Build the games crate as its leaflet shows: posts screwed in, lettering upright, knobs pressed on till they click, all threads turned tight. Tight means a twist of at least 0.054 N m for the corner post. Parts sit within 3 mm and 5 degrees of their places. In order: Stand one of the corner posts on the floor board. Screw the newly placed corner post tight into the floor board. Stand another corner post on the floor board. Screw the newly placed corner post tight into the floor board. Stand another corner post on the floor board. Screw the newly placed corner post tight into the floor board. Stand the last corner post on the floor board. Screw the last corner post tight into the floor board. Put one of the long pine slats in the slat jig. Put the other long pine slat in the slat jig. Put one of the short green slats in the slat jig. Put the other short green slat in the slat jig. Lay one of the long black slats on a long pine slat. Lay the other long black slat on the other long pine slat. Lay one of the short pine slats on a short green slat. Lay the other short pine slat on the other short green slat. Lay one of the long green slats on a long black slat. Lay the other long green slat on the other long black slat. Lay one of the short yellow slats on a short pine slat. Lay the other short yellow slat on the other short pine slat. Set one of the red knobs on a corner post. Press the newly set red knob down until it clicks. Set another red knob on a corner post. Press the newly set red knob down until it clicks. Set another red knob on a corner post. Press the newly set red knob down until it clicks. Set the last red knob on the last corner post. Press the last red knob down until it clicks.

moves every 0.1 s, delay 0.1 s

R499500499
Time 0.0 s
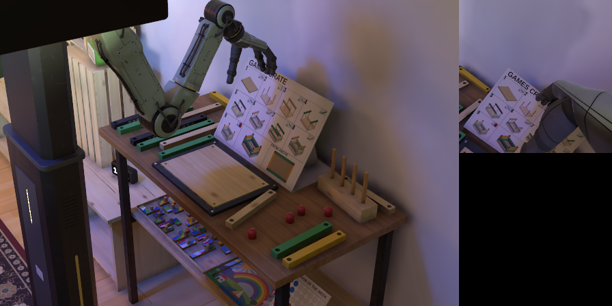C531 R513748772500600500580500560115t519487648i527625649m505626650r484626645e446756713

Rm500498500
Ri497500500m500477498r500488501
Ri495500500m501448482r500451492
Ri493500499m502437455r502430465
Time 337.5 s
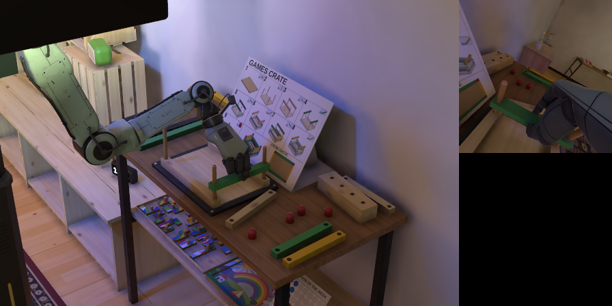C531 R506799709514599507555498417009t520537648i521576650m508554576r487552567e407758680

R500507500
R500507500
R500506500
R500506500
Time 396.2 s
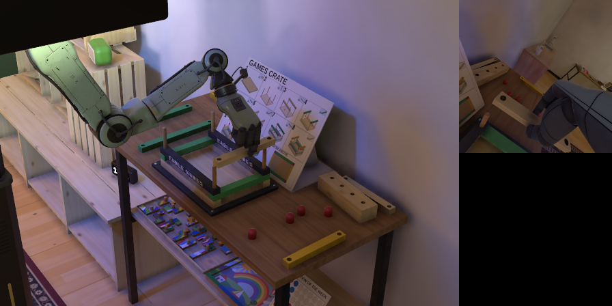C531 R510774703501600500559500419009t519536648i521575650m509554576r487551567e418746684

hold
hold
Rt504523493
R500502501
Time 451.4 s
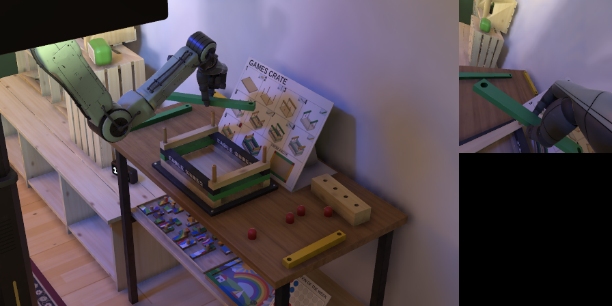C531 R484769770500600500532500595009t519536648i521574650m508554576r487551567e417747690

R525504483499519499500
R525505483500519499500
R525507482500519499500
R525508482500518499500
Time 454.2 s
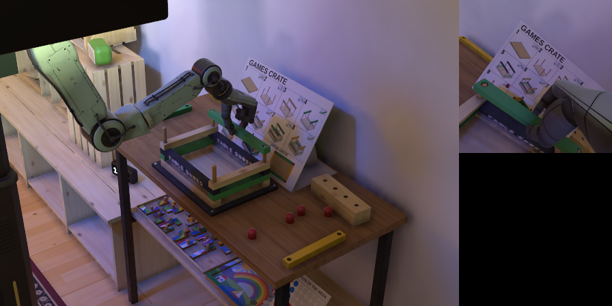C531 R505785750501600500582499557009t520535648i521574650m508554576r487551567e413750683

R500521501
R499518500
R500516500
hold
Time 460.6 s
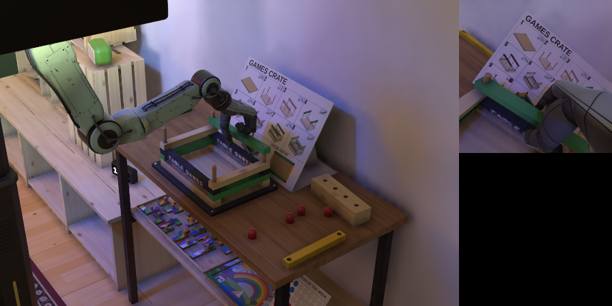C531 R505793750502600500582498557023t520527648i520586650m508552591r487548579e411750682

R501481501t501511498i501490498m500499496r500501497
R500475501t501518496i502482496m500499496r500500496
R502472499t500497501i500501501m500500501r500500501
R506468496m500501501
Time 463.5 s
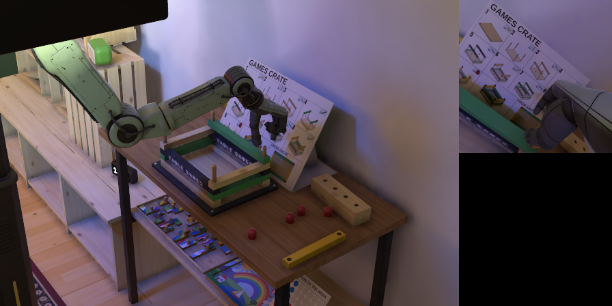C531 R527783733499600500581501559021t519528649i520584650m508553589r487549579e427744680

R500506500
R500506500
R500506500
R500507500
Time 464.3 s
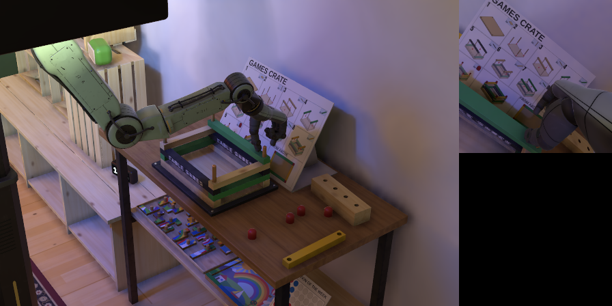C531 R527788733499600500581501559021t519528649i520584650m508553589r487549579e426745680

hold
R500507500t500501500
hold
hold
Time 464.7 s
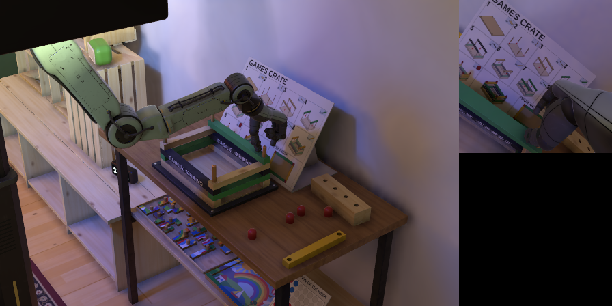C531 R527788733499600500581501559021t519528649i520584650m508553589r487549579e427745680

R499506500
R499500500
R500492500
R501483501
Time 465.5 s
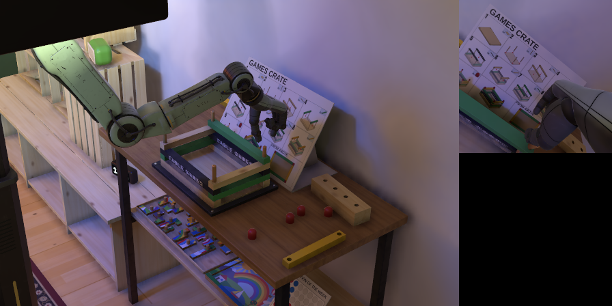C531 R526779733500600500581500559020t519529649i520584650m508553589r487549579e428744681

R500499500
hold
hold
R496494505
R491487513
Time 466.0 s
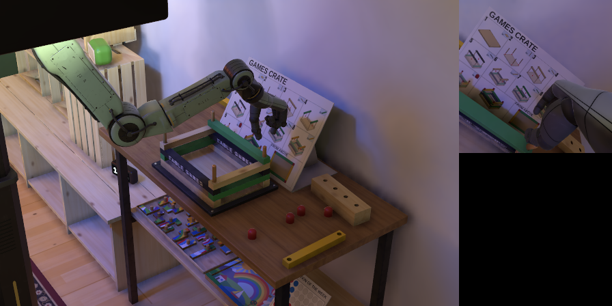C531 R526778733499600500581501559020t519529649i520584650m508553589r487549579e428744681

R482487525
R473491536
R468496542
R467499543
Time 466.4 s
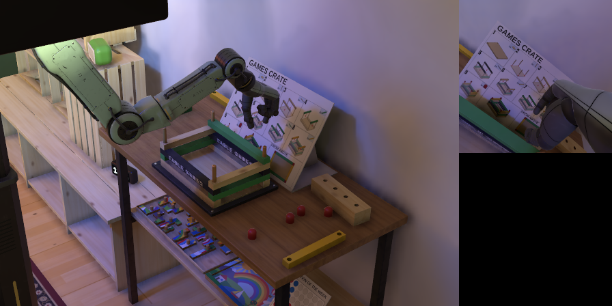C531 R519772743500600500581501559020t519529649i520584650m508553589r487549579e425744685

R467502543
R468505543
R470510540
R472513537
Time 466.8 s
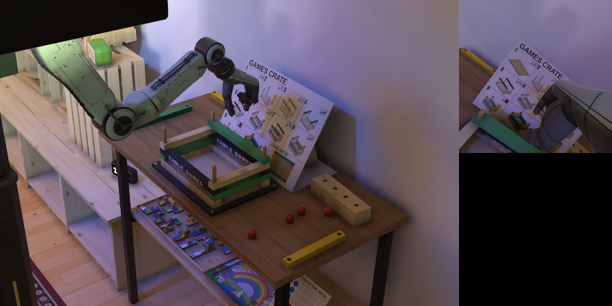C531 R505773762500600499581501559020t519529649i520584650m508553589r487549579e419745691

R478513528
R486511518
R494507508501500499500
R498503502
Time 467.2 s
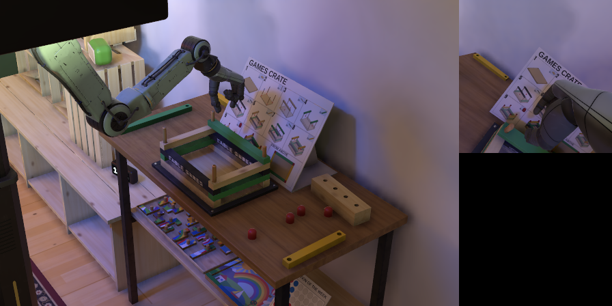C531 R495778775500600499581501559020t519529649i520584650m508553589r487549579e415745696

hold
hold
R500506500
R501510500
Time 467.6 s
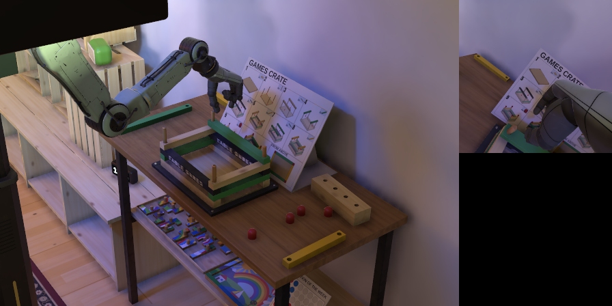C531 R494778776500600500581500559020t519529649i520584650m508553589r487549579e414746695

R501511499
R500509500
R500506500
hold
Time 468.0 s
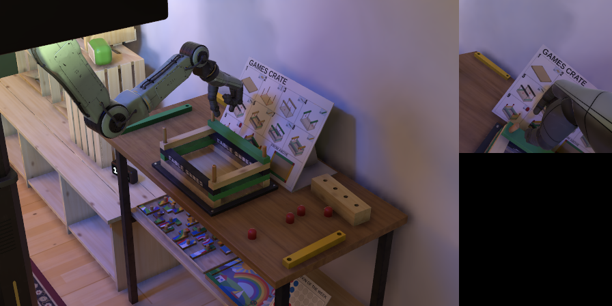C531 R494782776500600500581500559020t519529649i520584650m508553589r487549579e414746695

hold
hold
R500502500
R500505500
R500507500
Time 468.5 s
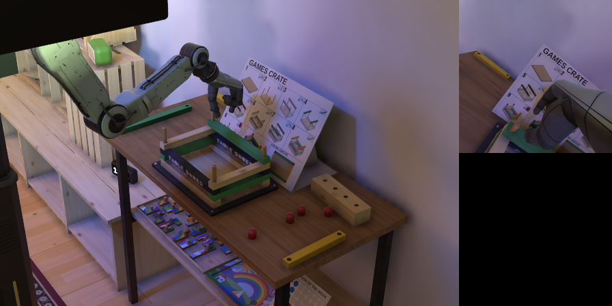C531 R495783776500600500581500559020t519529649i520584650m508553589r487549579e414746695

R500506500
R500506500
R500507500
R500507500
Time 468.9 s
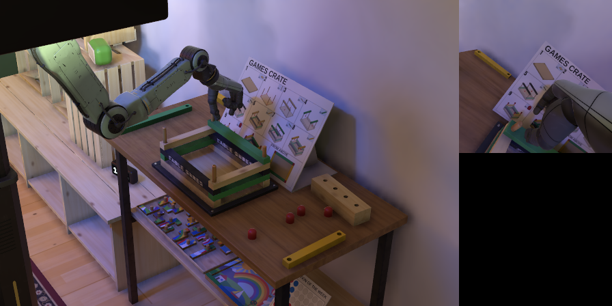C531 R495785776500600500581500559020t519529649i520584650m508553589r487549579e413746694

R500507500
R500507500
R500506500
R500506500
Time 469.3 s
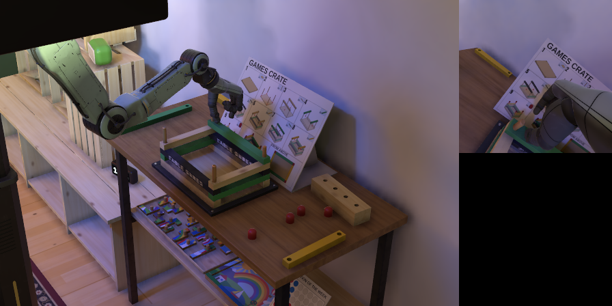C531 R495788776500600500581500559020t519529649i520584650m508553589r487549579e413746694

R500507500
R500507500
hold
R500507500t500499500
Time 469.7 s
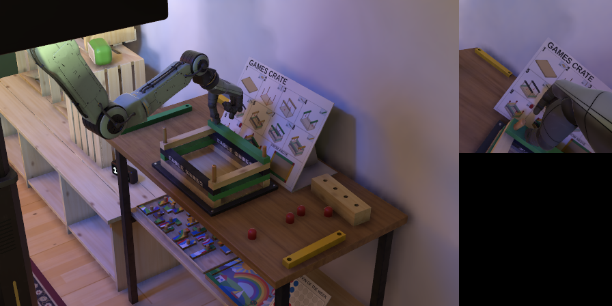C531 R495788776500600500581500559020t519529648i520584650m508553589r487549579e413746694

hold
R499507499500500500500
R499503499t501500501
R500496499
R500488500
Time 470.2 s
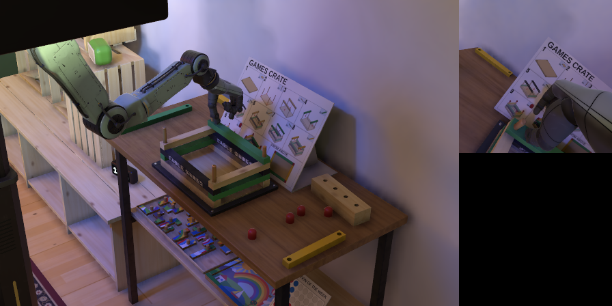C531 R494788776500600500581500559019t519529648i520584650m508553589r487549579e413746694

R500480500
R500479500
R500483500
R500490501
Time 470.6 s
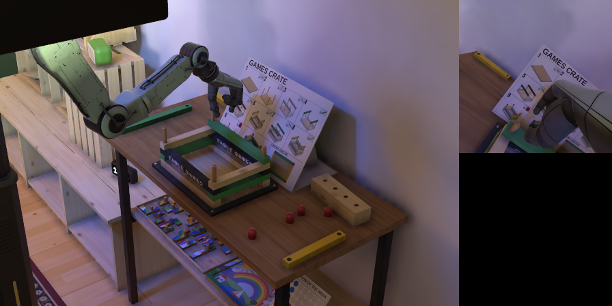C531 R494781776500600500581500559021t520528649i520584650m508553589r487549579e414746695

hold
hold
hold
hold
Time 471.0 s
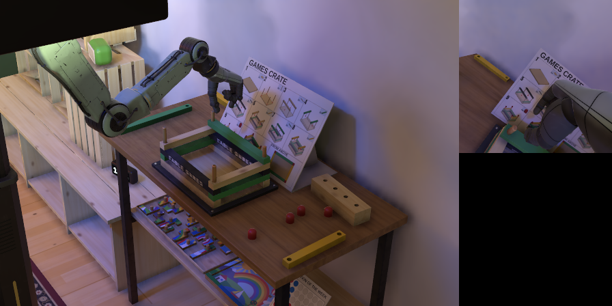C531 R494778776500600500581500559021t520528649i520584650m508553589r487549579e415746695

R496495503500496500500t500503499i500499500
R490489508499492500500t500507498i501494499m500500499r500500499
R483486515499488499500t499502500i500499500m500500501r500500501
R477487520499485499500t500502500i500497500m499500500r500499500
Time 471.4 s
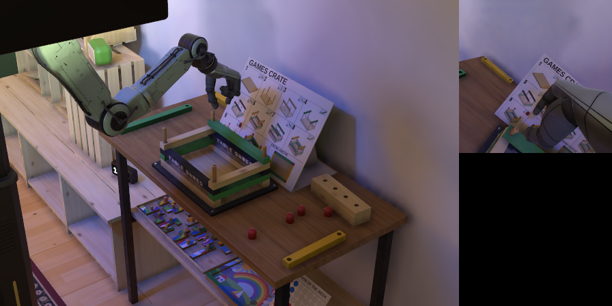C531 R491775778501600499576500565015t520533648i520581650m508553589r487549579e415745696

R473492522498483499500t501507499i501493499m500500497r500500497
R472498523499483499500t500498500i500501500m500500501r500501500
R473503523499483499500i500503500m500500501r500500501
R473507522499482499500i499504501m500500502r500500502
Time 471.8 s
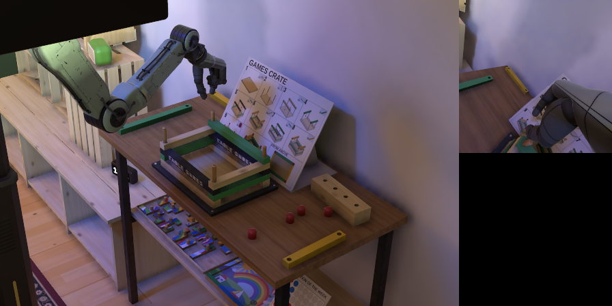C531 R480772788503600497557500582012t520534648i521579650m508552589r487549579e413744699

R474510521500482499500
R475513520500483499500
R476515519500483499500
R476516519500482498500
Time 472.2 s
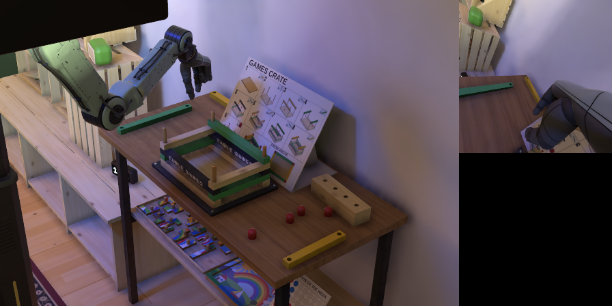C531 R469776797507600497533500595017t519530648i520582650m508552589r487548580e411744702

R477517518500482498500
R478517518500483499500
R478518518500483499500
R478519518501482499500
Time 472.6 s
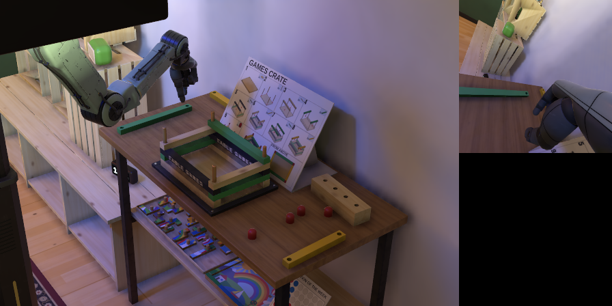C531 R459783806510599499506501600017t519530648i520582650m508552589r487548580e410743705

R478520517501482499500
R478520516501483498500
R478521517501483498500
R478522517501482499500
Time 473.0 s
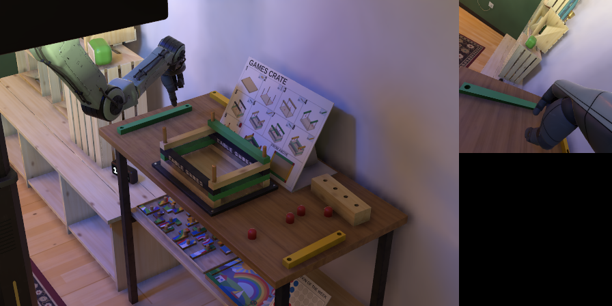C531 R449791814513599502479501598017t519530648i520582650m508552589r487548580e410741709

R478522518501482499500
R478523518501483499500
R479523517502484499500
R479521516502485499500
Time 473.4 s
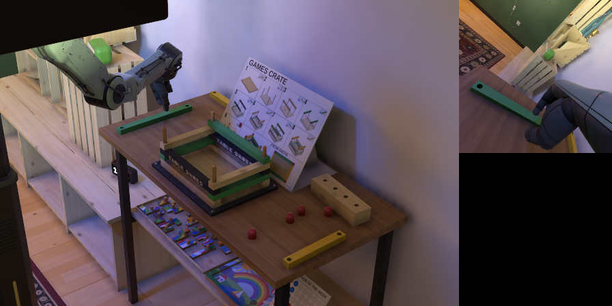C531 R439801822514599506453501588017t519530648i520582650m508552589r487548580e410736717

R483516513501488499500
R489511510501492499500
R495506505501496500500
hold
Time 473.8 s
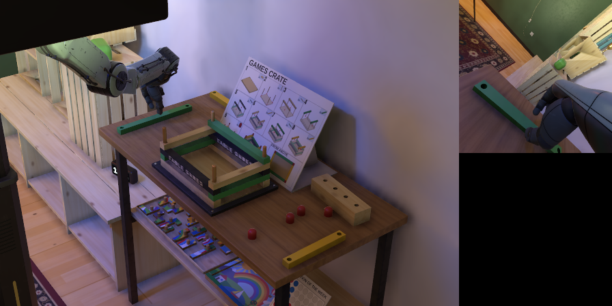C531 R432807827514598510440501580017t519530648i520582650m508552589r487548580e411730724

hold
hold
R500508501
R500515501
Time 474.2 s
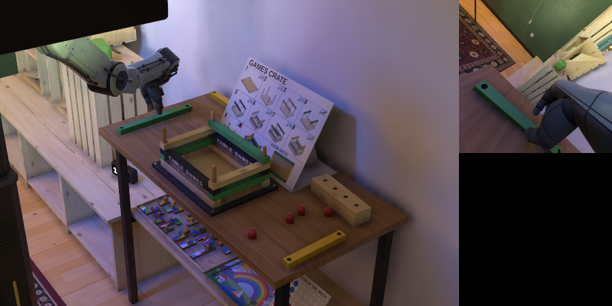C531 R432807827514599511439500580017t519530648i520582650m508552589r487548580e412730725

R500518501
R500517501
R500514501
R500512500
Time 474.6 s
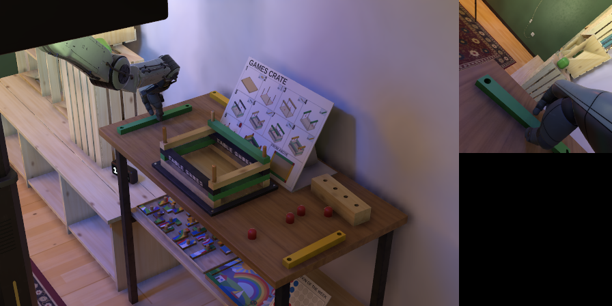C531 R432814828514599510440500580017t519530648i520582650m508552589r487548580e413727728

hold
hold
hold
hold
Rt500503500i500495500
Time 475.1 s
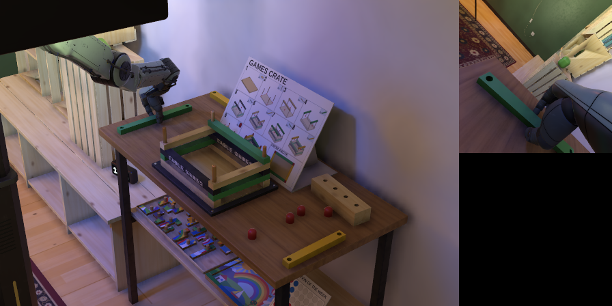C531 R432816827514599510440500580017t519530648i520582650m508552589r487548580e414725729

Rt500505500i501494500
Ri501493500
Rt500504500i501493500
Ri500495499
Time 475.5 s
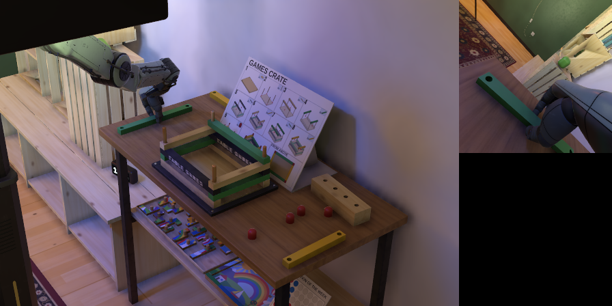C531 R432816827514599510440500580011t519534649i521577651m508552589r487548580e414725729

Rt501511497i502488496m500500497r500500497
Rt502520494i503480493m500500496r500500496
Rt502523493i504478492
Rt502524493i504477492m500500496r500500497
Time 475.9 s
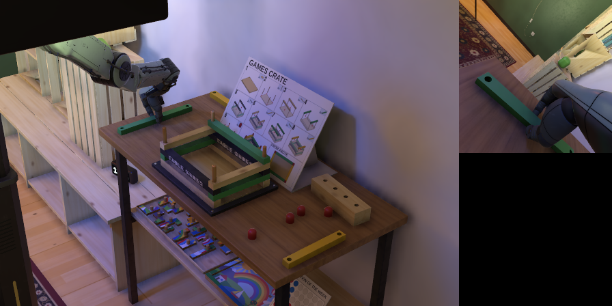C531 R432816827514599510440500580009t520535648i521574650m508553586r487549576e414725729

Rm500500496r500500497
Rt502523493m500500496r500500497
Rm500500496r500501497
Rm500500496r500501497
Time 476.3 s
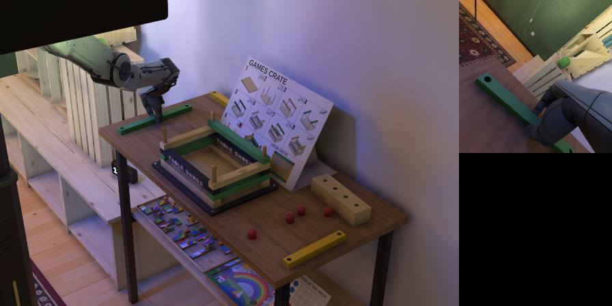C531 R432816827514599510440500580008t520536649i521575650m508553582r487549573e414725729

R501496501
R501485501m500500497r500501497
R501477500500503499500
R501475497500506499500m500501498r500501498
